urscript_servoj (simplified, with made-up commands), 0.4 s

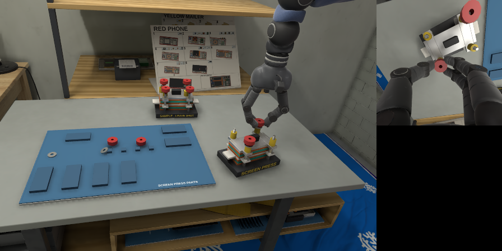R joints 119 56 -122 128 -75 8 108, 594 -335 120, 0 0 -100, 64 77 0, 18, tips 0 -20 176, 15 20 177, -15 20 178. Torso joints 633. Base. Camera 170 296 522, 66 -54 -52, -60 -80 7
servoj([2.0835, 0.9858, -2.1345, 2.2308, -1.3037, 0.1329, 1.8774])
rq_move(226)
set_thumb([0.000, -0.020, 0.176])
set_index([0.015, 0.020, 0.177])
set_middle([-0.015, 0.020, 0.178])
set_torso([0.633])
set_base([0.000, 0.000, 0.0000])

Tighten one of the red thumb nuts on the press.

servoj([2.0610, 0.9912, -2.1054, 2.2315, -1.3211, 0.1278, 2.5887])
rq_move(250)
set_thumb([0.000, 0.003, 0.165])
set_index([0.015, 0.002, 0.171])
set_middle([-0.015, 0.000, 0.170])
set_torso([0.632])
set_base([0.000, 0.000, 0.0003])
